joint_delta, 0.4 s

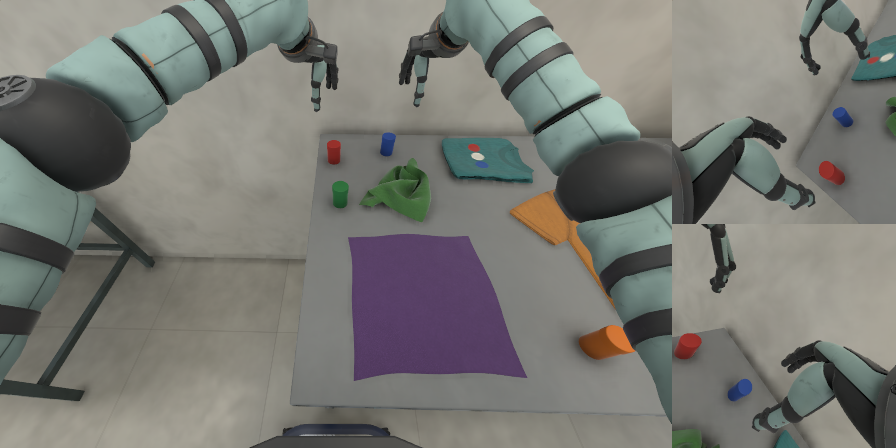R joints 99 36 -36 49 76 -86 41, 778 -158 205, 12 2 -99, 98 18 12, 69, tips 13 -2 105, 18 80 106, 3 80 105. L joints 114 31 -73 45 101 -67 39, 759 23 203, 12 -5 -99, -92 37 -13, 68, tips 13 1 104, 18 -80 105, 4 -80 105. Torso joints 137. Base. Head 0 35. Camera 224 -1 437, 63 0 -78, 0 -100 0

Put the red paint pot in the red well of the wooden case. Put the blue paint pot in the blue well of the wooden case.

R525462496406471565439499t500500500i500500500m500500500 L493474513440503517442501t500500500i500500500m500500500 B500500500 E501500
